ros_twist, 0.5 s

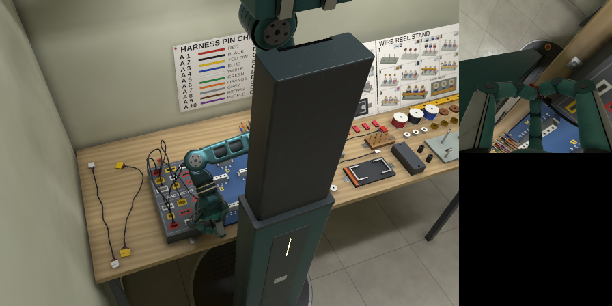R -31 169 844, -24 -3 -97, 97 9 -24, 7, tips 0 -7 131, 12 7 137, -13 7 137. Base. Camera -630 386 1924, 61 -26 -75, -38 -93 2

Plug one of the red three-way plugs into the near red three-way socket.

twist: {linear: {x: 0.028, y: 0.001, z: 0.008}, angular: {x: 0.01, y: -0.14, z: -0.04}}
gripper: {position: 0.000}
thumb: {thumb_x: 0.000, thumb_y: 0.000, thumb_z: 0.002}
index: {index_x: 0.000, index_y: 0.000, index_z: -0.002}
middle: {middle_x: 0.002, middle_y: 0.000, middle_z: -0.002}
cmd_vel: {linear: {x: 0.000, y: 0.000}, angular: {z: 0.000}}
